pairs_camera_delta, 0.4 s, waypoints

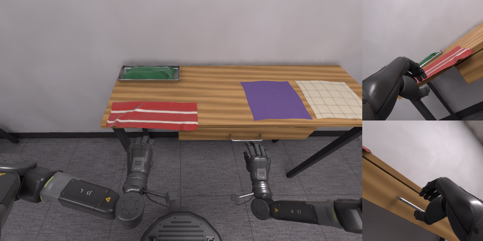R 282 123 688, 0 -52 86, 0 -86 -52, 38, tips 15 20 124, 21 73 126, 4 73 125, -13 74 122, -28 76 109. L -110 101 585, 1 -10 100, 0 100 10, 21, tips 15 -29 124, 21 -65 125, 4 -64 125, -13 -65 121, -27 -67 109. Base. Head 0 50. Camera 1379, 0 -61 -79

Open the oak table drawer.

R: position x=+12 y=+1 z=+14 rotation rx=+2.9 ry=+0.1 rz=+0.0 grip=-1 thumb thumb_x=+0 thumb_y=+0 thumb_z=+0 index index_x=+0 index_y=+0 index_z=+0 middle middle_x=+0 middle_y=+0 middle_z=+0 ring ring_x=+0 ring_y=+0 ring_z=+0 little little_x=+0 little_y=+0 little_z=+0 | L: position x=+0 y=+0 z=+0 rotation rx=-0.6 ry=-0.1 rz=+0.1 grip=-1 thumb thumb_x=+0 thumb_y=+0 thumb_z=+0 index index_x=-1 index_y=+1 index_z=+0 middle middle_x=+0 middle_y=+0 middle_z=+0 ring ring_x=+0 ring_y=+0 ring_z=+0 little little_x=+0 little_y=+0 little_z=+0 | base forward=+0 left=+1 turn_left=+0.0
